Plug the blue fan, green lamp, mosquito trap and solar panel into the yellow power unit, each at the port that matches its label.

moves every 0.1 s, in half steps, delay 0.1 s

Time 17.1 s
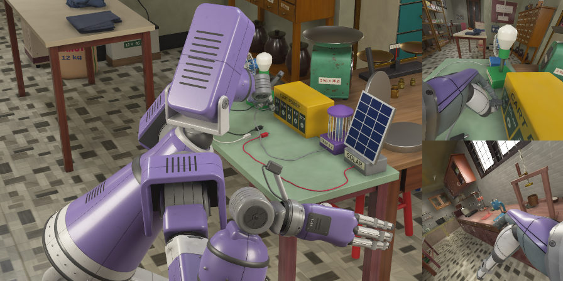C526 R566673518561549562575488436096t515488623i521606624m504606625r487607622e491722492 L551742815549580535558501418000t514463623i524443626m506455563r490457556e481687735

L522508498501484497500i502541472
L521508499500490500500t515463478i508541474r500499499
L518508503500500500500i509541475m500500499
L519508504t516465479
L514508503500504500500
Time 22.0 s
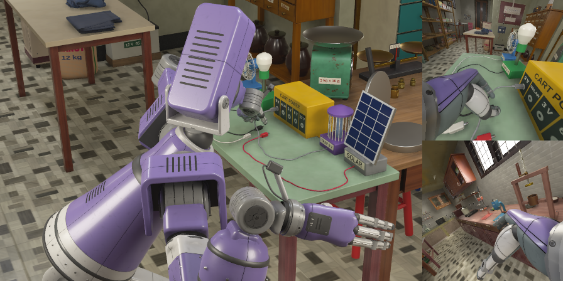C526 R566673518561549562575488436096t515488623i521606624m504606625r487607622e491722492 L540747796550578539562500421012t515472624i515434626m507457574r490460566e469678734

L485516491
L489510493
Li499500499
hold
hold
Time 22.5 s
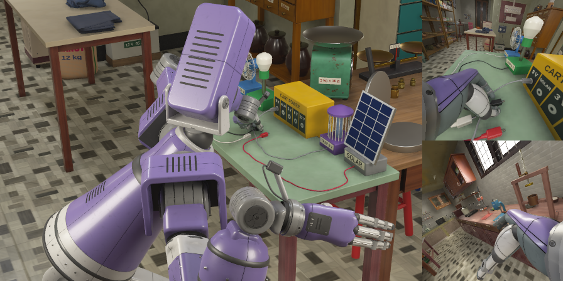C526 R566673518561549562575488436096t515488623i521606624m504606625r487607622e491722492 L537751794550578539562500421011t515472624i515435626m507457574r490460566e468677734

Lm500500501
Lt500497500i500501500
Lt500495500i500503500
Li500503501
Lt499496500i500503501
Lt500496500i501504500
Lt500496500i501506500
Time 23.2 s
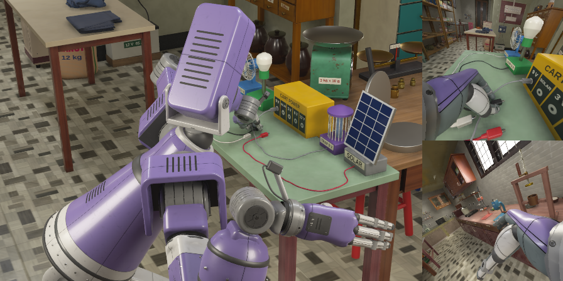C526 R566673518561549562575488436096t515488623i521606624m504606625r487607622e491722492 L537751794550578539562500421005t515467624i515438626m507457575r490460566e468677734

Lt500496500i501506500
Lt500496499i500505499m500500499
Lt501488497i502512496m500500497r500500498
Lt502481494i503518493r500500497
L503500501t502480493i503519493m500500497r500500497
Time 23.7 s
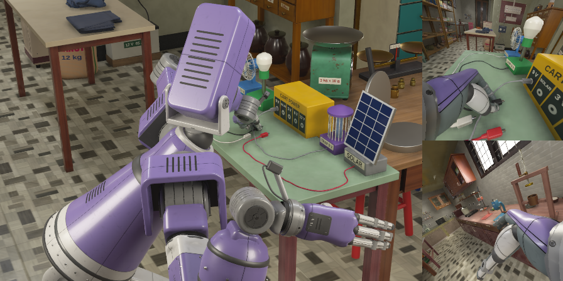C526 R566673518561549562575488436096t515488623i521606624m504606625r487607622e491722492 L537751794549578539562500421001t515465625i516441626m507457573r490460566e468677734

L510494505m500500497r500500497
L524486508m500500497r500500497
L541476505500506500500m500500497r500500497
L554470497500514500500
L561466476500522500500m500500497r500499497
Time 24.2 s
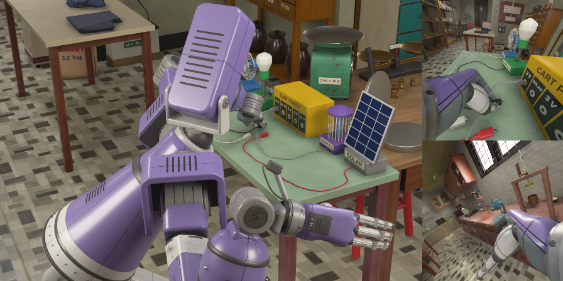C526 R566673518561549562575488436096t515488623i521606624m504606625r487607622e491722492 L542748795550578538560500420000t515464625i516441626m507457569r490460560e470679735

L562468456500524500500
L556476453500522500500m500500497r500499498
L547486461500518500500
L534498479500510500500m500499498r500499499
L525506494501504497500
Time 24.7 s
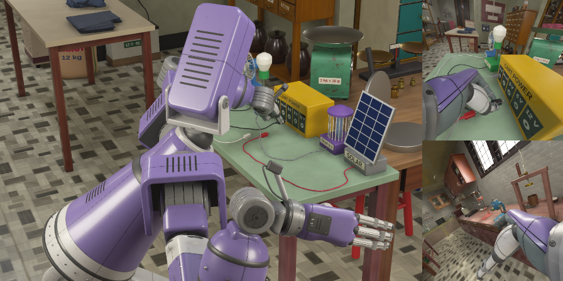C526 R566673518561549562575488436096t515488623i521606624m504606625r487607622e491722492 L557742786556578528545500410000t515464625i516441626m507456565r490458557e472680735

hold
hold
hold
L500500500
hold
L507500503498500501500
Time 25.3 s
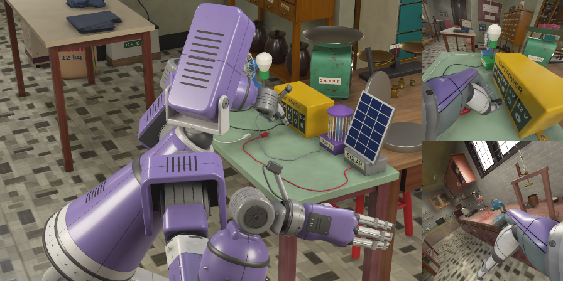C526 R566673518561549562575488436096t515488623i521606624m504606625r487607622e491722492 L560742785557577527543500410000t515464625i516441626m507455564r490458556e474681735

L512498504499498503500
L515498505
L514498503500500500500
L508500505
L507500503
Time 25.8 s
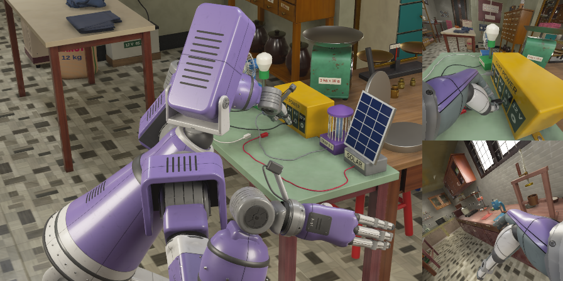C526 R566673518561549562575488436096t515488623i521606624m504606625r487607622e491722492 L563742786556578527544500410000t515463625i516441626m507455564r490458556e477683735

L508500502500496500500
L508500502500490500500
L508502502500488500500
L510502501500488500500
L509502499500492500500
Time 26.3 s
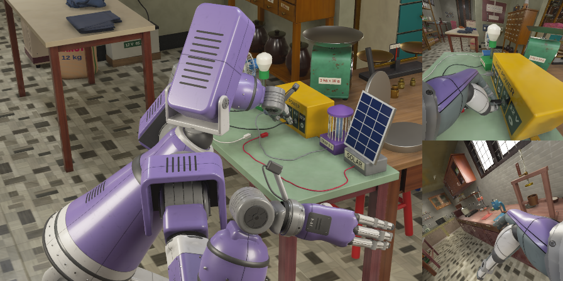C526 R566673518561549562575488436096t515488623i521606624m504606625r487607622e491722492 L564742787554578530549500413000t512463624i516441626m507455564r490458556e479685735

hold
Lt506483494m500500499r500499499
hold
L507502500500498500500t507478492i504524490
L512502500500490500500t509466483i507535481m500500501r500500501
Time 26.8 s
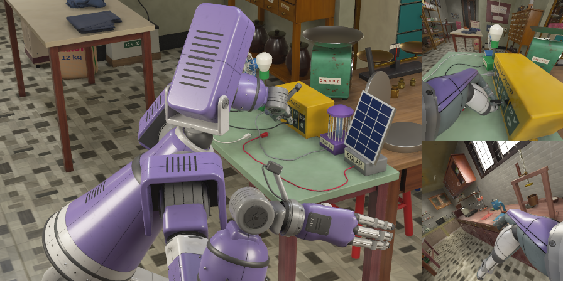C526 R566673518561549562575488436096t515488623i521606624m504606625r487607622e491722492 L564742786553579532552500415000t512463624i516441626m507455563r490457556e481686735

L518504498501482497500t511459476i509543472
L521504499501484497500i507544471m499500500
L521504499500490500500i509544471m500500499
L518504503500498500500t514463478i510546470r500500499
L517506504499504498500t515466480
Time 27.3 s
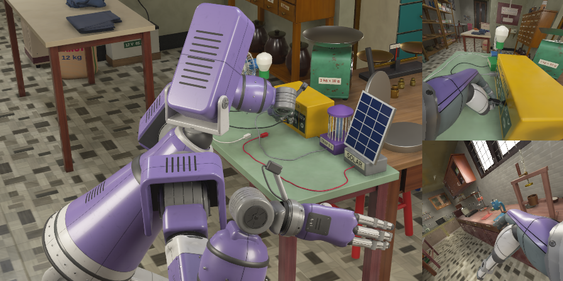C526 R565673518561549562575488436096t515488623i521606624m504606625r487607622e491722492 L566742787548578539562501422000t508456621i516438627m507455563r490457557e486690735

L514506503499506498500
Lt518468481i511548469
hold
hold
L507506500499512498500
L502506499499522498500t519468481i511548470
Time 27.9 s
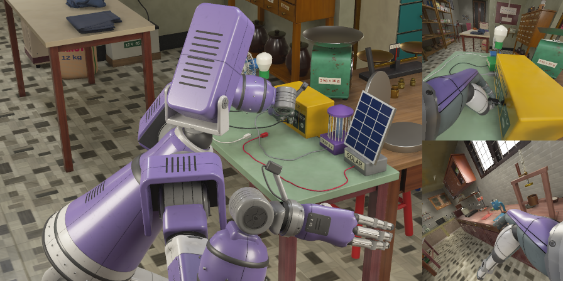C526 R565673518561549562575488436096t515488623i521606624m504606625r487607622e491722492 L566742787549578538561500421000t507456621i516438626m507455563r490457556e486690735

L497504499500526500500
L495504496500524500500t518467481i511547472
L496504498500516500500
L499502498
Li512548471
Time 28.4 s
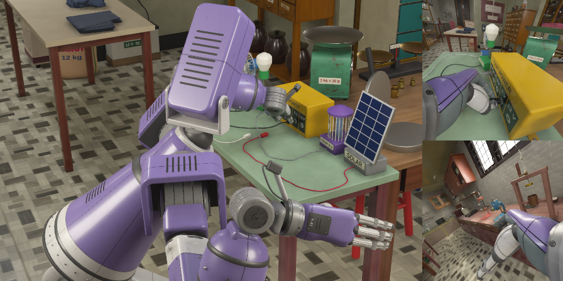C526 R566673518561549562575488435096t515488623i521606624m504606625r487607622e491722492 L565742786555578529546500411000t515458623i515437626m507455563r490457556e480685736

hold
hold
L504502502500488500500t506466480
L507502503500474500500
L508502502500468500500t501467481i512547470
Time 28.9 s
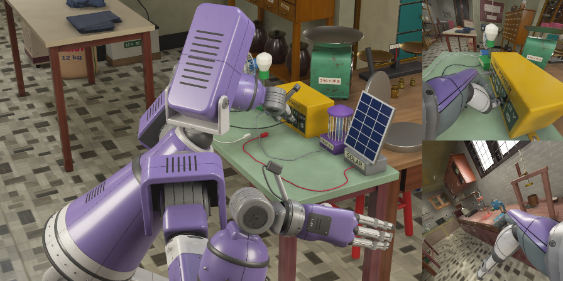C526 R566673518561549562575488436096t515488623i521606624m504606625r487607622e491722492 L565742785555578530547500412000t523458623i515438626m507455563r490457556e480686735

L509502504500468500500
L512502504500470500500
L515504505502470499500
L518506506502476499500t502468482i512548470e547520492
L519506507500484500500
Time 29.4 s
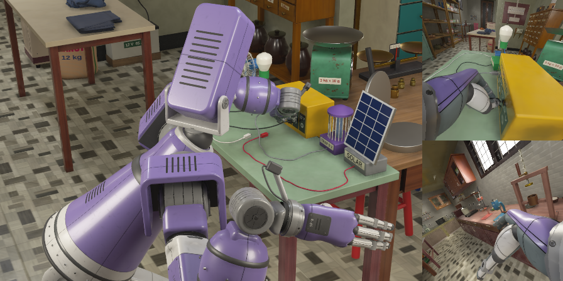C526 R565673518561549562575488436096t515488623i521606624m504606625r487607622e491722492 L567742785545578543569500428000t520457622i515437626m507455563r490457556e490693734

L518506510500492500500t503465478i511548472
L516508511500498500500
L515508512500506500500
L512508511500514500500t507470481
L509508511502516499500
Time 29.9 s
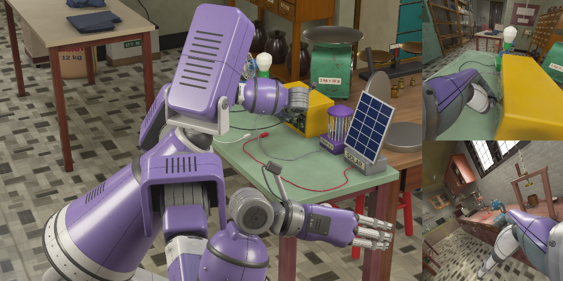C526 R565673518561549562575488436096t515488623i521606624m504606625r487607622e491722492 L569742786542578546574500433000t511451620i514432627m507455563r490457556e495694734

L509508511502512499500
L507508507500508500500
hold
Lt514473484i511553471
L509506506
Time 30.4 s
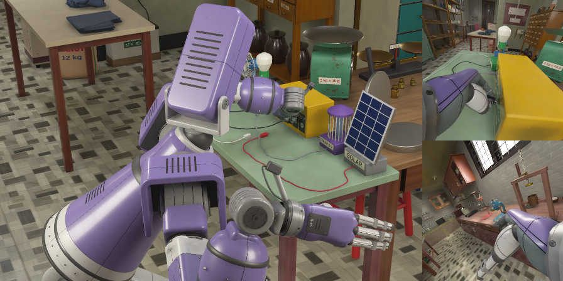C526 R565673518561549562575488436096t515488623i521606624m504606625r487607622e491722492 L569742787545578543568500427000t507449618i515432627m507455563r490457556e492693734

hold
hold
L506506506500510500500
L503506505500520500500t515474484i511553471
L495506503499526498500
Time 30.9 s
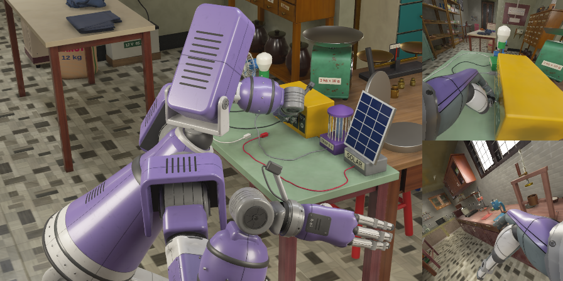C526 R565673518561549562575488436096t515488623i521606624m504606625r487607622e491722492 L569742787546579542567500426000t507449618i515432627m507455563r490457556e492693734

L488504500499530498500
L489504497500528500500
L492502498500522500500t514472482i511552471
L494502499500512500500
hold
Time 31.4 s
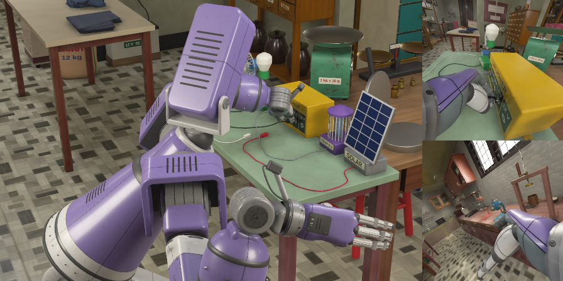C526 R566673518561549562575488436096t515488623i521606624m504606625r487607622e491722492 L567742786555578530548500412000t512451620i515432627m507455563r490457556e482687736

hold
hold
Lt507477487i508542482
Lt502492497i502515497
Lt499500500i500499500
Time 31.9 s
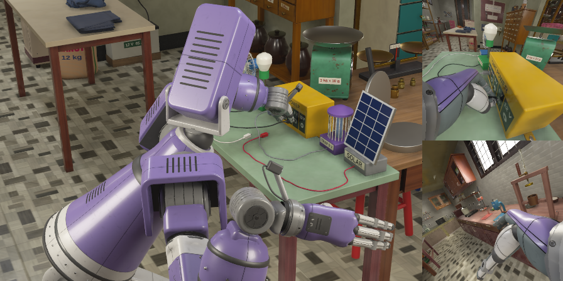C526 R566673518561549562575488436096t515488623i521606624m504606625r487607622e491722492 L567742786555578529547500411000t514451620i515432627m507455563r490457556e481687735

Lt500500499i500498500
Lt501500499i500498499
Lt501501499i500498499
Lt501506500i500497499m500500502r500501502
Lt502513502i500500499m500501506r500501505
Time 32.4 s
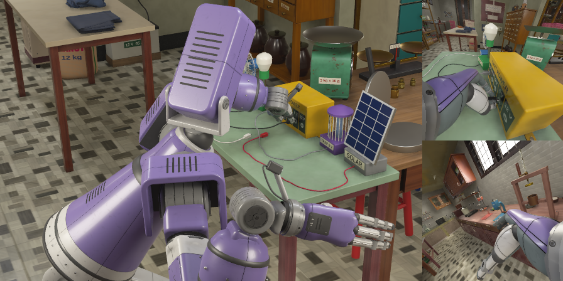C526 R566673518561549562575488436096t515488623i521606624m504606625r487607622e491722492 L567742786555578529547500412000t513455621i515429627m507455563r490457556e481687735

Lt502514503i500504499r500503506
Lt501509503i500507500m499500506r500502506
Li500506500m500500503r500501505
Lt500501501m500500502
Li500503499m500500502r500500502
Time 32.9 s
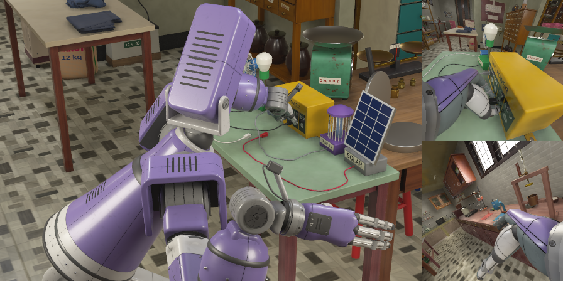C526 R566673518561549562575488436096t515488623i521606624m504606625r487607622e491722492 L567742786555578529547500412010t515470624i515433626m506456570r490460564e481687735

Li500503499
Li500503499m500500502
L497502499501502497500t500501500i500503500m500500502
L490504499503506493500m500500502
L478508499505508490500
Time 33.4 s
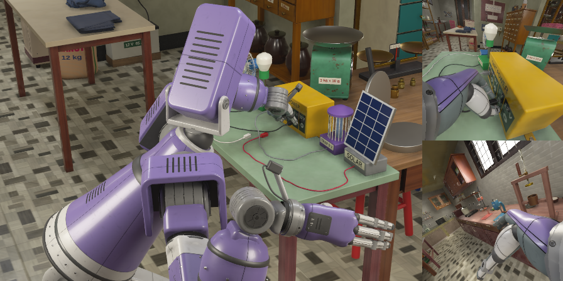C526 R566673518561549562575488436096t515488623i521606624m504606625r487607622e491722492 L566742786556578529546500411009t515470624i515435625m507457573r490460566e480686736

L467512497507508489500
L470510497507506489500i500499500
L480506498505506490500
L493504500
hold
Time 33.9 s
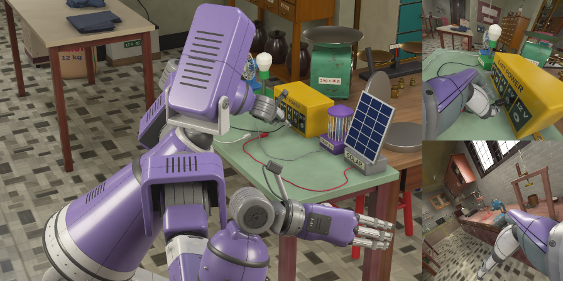C526 R566673518561549562575488436096t515488623i521606624m504606625r487607622e491722492 L561744786565570529540501409009t515471624i515437625m507457574r490460566e473681735

hold
hold
Lt500495500i500505500
hold
Lt500495500i500506500
Lt501500500i501506500
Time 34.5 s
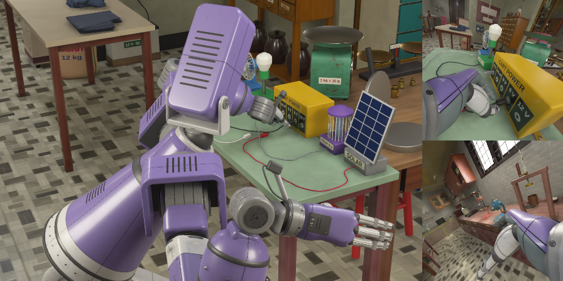C526 R566673518561549562575488436096t515488623i521606624m504606625r487607622e491722492 L561745785566570529540501408005t515468624i515440626m507456574r490460566e473681735

Li501506500
Lt501497499i501503499
L500500500t501489497i501507497m500500498r500500499
Lt501486496i501509496m500500497r500500497
L500496500498498504500t501488497m500500497
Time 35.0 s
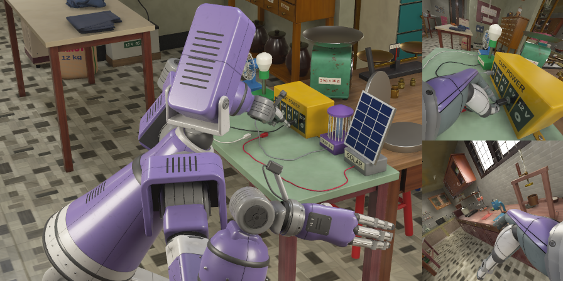C526 R566673518561549562575488436096t515488623i521606624m504606625r487607622e491722492 L561745785566570529540500408001t515466624i516445626m507456574r490460565e473681735

L503490501492496514500i502510496m500500497r500500497
L507488500491490520500i502510496m500500497r500500497
L512494497492482514500t501490497i502511496m500500497
L514500496496476505500t502489496i502512495m500500497r500499497
L514502496500472500500t502488496i502513495m500500497
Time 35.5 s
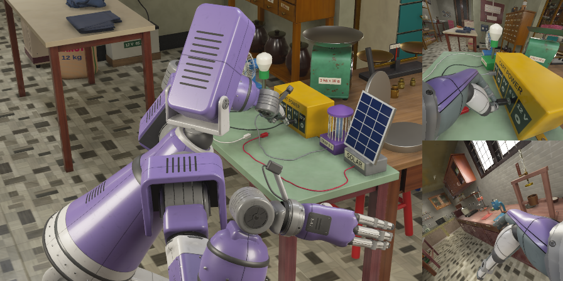C526 R566673518561549562575488436096t515488623i521606624m504606625r487607622e491722492 L560743786556578530547500412000t514462624i516446625m507456569r490460561e476683735

L515502498500472500500t503487495i503515494m500500497r500499498
L515502498500474500500t503486495i503516494m500499498r500499499
L518500498502472499500t504486495i503517493r500499499
L522502498501468497500t504485495i502519492
L523502500501470497500t505485494i503520491
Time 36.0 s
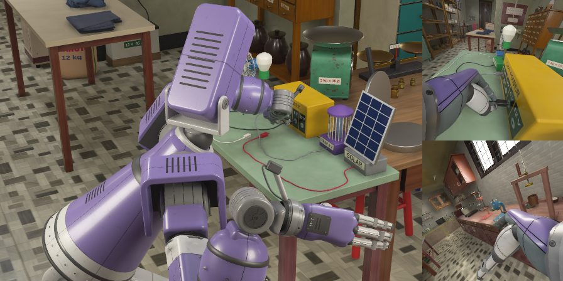C526 R565672518561549562575488436096t515488623i521606624m504606625r487607622e491722492 L561743785546578543568500427000t512460623i517445625m507455565r490458558e485690735

L522504501500482500500
L524500504502498499500t503492497i496515494
L519502504499510498500t505498500i499510497
L519504507499518498500t506497500i501512496m500501501r500500501
L516506507501518497500
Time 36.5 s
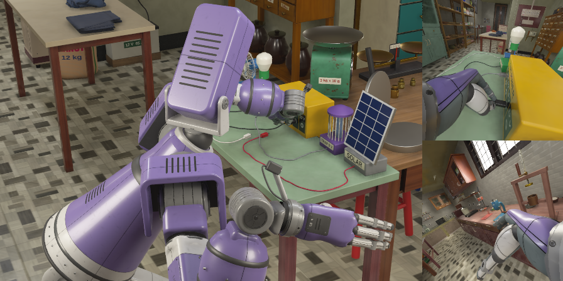C526 R565673518561549562575488436096t515488623i521606624m504606625r487607622e491722492 L563743785540578548577501436000t509457622i516444626m507455565r490458558e492694734

L516506507501516497500t506499500i501510497m500501503r500501502
hold
Lm500500503r500501502
hold
hold
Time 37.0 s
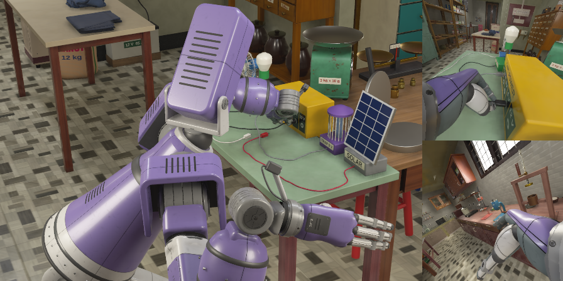C526 R565673518561549562575488436096t515488623i521606624m504606625r487607622e491722492 L563743785544578545571501430000t509459622i516444626m507456568r490459560e489692735

L516506507499514498500
L513506506499524498500
L506506506501530497500
L498504504501534497500t507495500i502513496r500500501
L497504502500532500500t507493499i502514495
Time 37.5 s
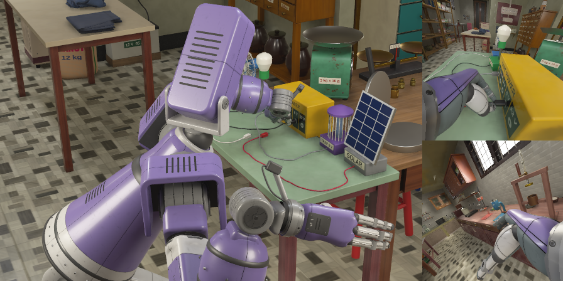C526 R565673518561549562575488436096t515488623i521606624m504606625r487607622e491722492 L563743786551578537559500419000t509461622i516443627m507456569r490459561e484689735

L498504501500526500500t507491498i503515495m500500499r500500499
L500504500499516498500t506489497i503515495
Lt505488496i503516494m500500498r500499498
L504502500t504486495i502517493
Lt504485495i502518493
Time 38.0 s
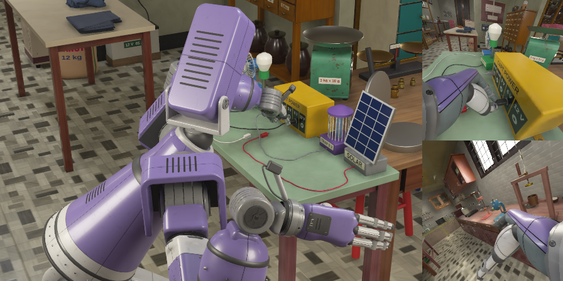C526 R566673518561549562575488436096t515488623i521606624m504606625r487607622e491722492 L562743786556577529546500411000t513462624i517445626m507456567r490458560e477683735

Lt504486495i503516494m500500499
Lt503491497i502509496m500500501r500501501
Lt502500500i500498499m500500505r500501504
Lt501506501i498491500m499500506r500501506
Lt501507500i498490500m499500506r500501505
Lt501508500i498491500m500500502
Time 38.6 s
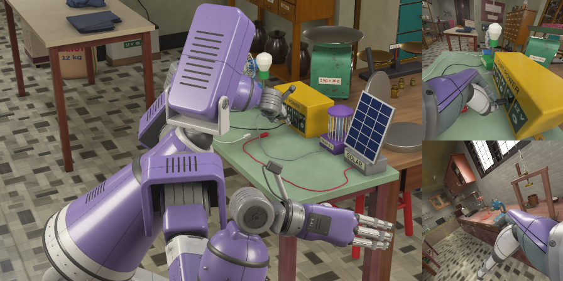C526 R566673518561549562575488436096t515488623i521606624m504606625r487607622e491722492 L562743786556578529546500411000t514464624i516443625m506457571r490459563e477683735

Lt501504500i499496500m500500501
Lt500501500i500499500
Lt500499500i500501500
hold
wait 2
L497484499t500503500i500498500
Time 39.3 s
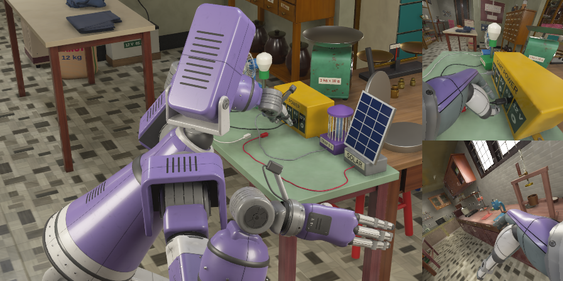C526 R566673518561549562575488436096t515488623i521606624m504606625r487607622e491722492 L562743786556577529546500411008t515470624i515437625m506456574r490460566e477684735

L491468496
L471456488501496502500t500502500i500498500
L448458478500492500500
L433474471498490501500e444464490
L422494469498488501500
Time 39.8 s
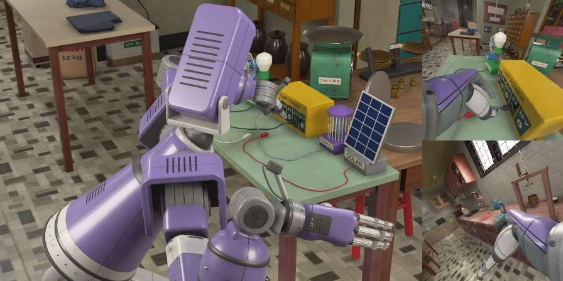C526 R566673518561549562575488436096t515488623i521606624m504606625r487607622e491722492 L554734783555577531549500413012t515472624i515435625m506456574r490460566e471678735

L419510468498488501500
L422518469500488500500
L434520473500488500500
L450520480498490501500
L473514491
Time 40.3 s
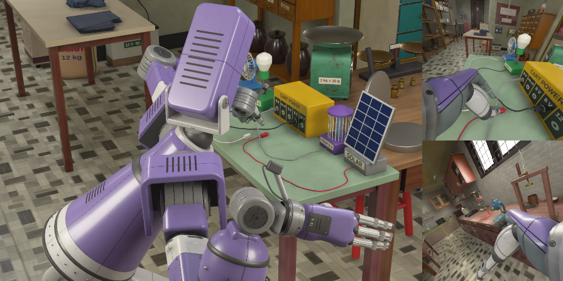C526 R566673518561549562575488436096t515488623i521606624m504606625r487607622e491722492 L535737775551578537558500419012t515472624i515435625m506456574r490460566e459670731

hold
hold
hold
L515512509
L530524521
L540534529
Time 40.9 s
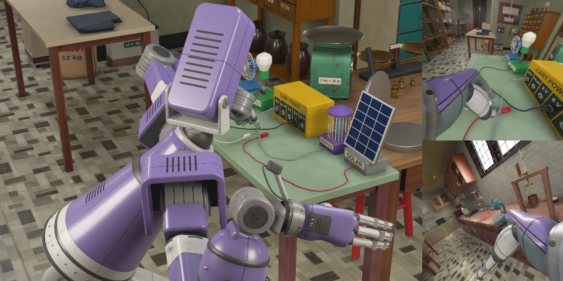C526 R566673518561549562575488436096t515488623i521606624m504606625r487607622e491722492 L534739775551578537559499419012t515472624i515435625m506456574r490460566e459669731

L539538528
L526538519
L513536509501502502500
L499526498
L494516494
